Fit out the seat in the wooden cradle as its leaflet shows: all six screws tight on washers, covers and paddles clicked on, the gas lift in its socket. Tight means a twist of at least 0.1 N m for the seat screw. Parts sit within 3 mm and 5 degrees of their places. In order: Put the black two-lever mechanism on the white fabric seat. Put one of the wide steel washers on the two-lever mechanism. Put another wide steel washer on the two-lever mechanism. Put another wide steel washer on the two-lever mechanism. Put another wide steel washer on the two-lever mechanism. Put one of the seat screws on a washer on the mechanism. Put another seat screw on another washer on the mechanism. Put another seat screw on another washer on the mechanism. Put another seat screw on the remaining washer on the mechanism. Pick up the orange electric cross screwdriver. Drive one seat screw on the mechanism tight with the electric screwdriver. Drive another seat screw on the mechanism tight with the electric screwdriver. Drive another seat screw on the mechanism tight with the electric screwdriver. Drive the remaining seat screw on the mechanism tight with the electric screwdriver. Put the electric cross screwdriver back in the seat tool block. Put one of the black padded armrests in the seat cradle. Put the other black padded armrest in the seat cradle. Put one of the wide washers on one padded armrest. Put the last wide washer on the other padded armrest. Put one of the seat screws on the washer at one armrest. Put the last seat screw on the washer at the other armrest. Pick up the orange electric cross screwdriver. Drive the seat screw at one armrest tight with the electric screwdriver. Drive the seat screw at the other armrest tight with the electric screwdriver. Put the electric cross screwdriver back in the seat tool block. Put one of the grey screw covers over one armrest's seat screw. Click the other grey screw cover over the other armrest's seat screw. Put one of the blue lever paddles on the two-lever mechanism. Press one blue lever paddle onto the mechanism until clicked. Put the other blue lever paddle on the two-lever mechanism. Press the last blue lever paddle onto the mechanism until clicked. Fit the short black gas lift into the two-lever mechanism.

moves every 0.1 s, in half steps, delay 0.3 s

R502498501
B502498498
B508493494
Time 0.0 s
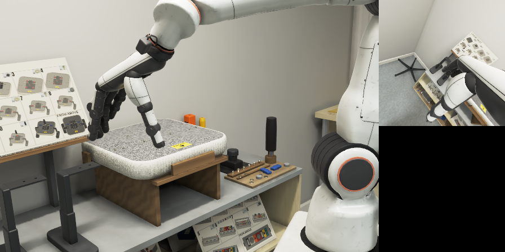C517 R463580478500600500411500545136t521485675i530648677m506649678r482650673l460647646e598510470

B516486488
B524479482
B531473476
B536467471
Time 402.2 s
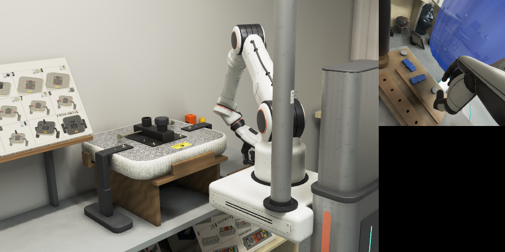C517 R569684689504600498588496453017t524539655i524594657m509562606r486557594l470555585e550545632

R501538498
R501528498
R501520498
R500514497
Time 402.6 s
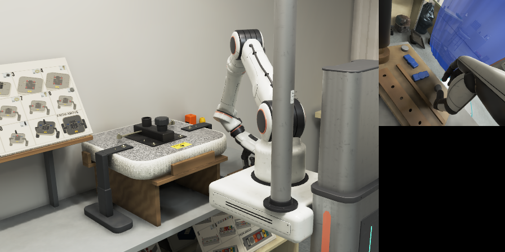C517 R569692689504600498588495453017t524539655i524594657m509562606r486557594l470555585e549551636

R500508497
hold
hold
Rt500502500i500497500
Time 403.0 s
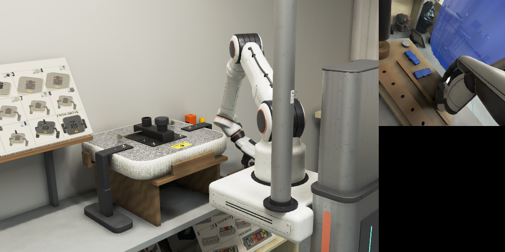C517 R569695689504600498588496453017t524539655i524594657m509562606r486557594l470555585e549553637

Rt500504500i500495500
Rt500504500
Rt500504500i501495500
Ri501495500
Rt500503500i500495500
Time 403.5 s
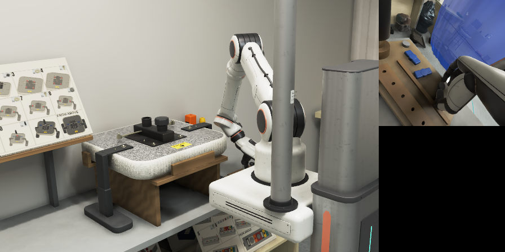C517 R569695689504600499588496453013t524541655i524591657m509561605r486557594l470555585e549553637

R501500498t500500499i500499499
Rt501502498i501497498m500500498r500500497l500500498
Rt501505497i501494496m500499495r500500496l501500496
Rt501506498i501493497r500500496l501501496
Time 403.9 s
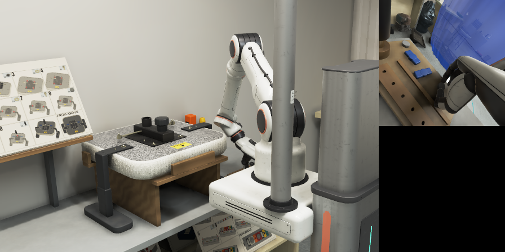C517 R569695689504600499588496453009t524543655i525587657m509561605r486557594l470555585e549553637

Rt501508498i501493498m500500495r500500496l501501496
Rm500500495r500500496l501501496
Ri501493498r500500496
Rm500500496r500501496l500501497
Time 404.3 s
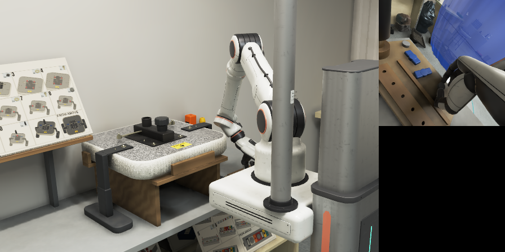C517 R569695689504600499588496453008t524544654i525585656m509561600r486557589l470556581e549553637

Rm500500496r499501496l500501497
R501498498
R501488498i501493497m500501496r499501497l500501497
R500476497500502500500
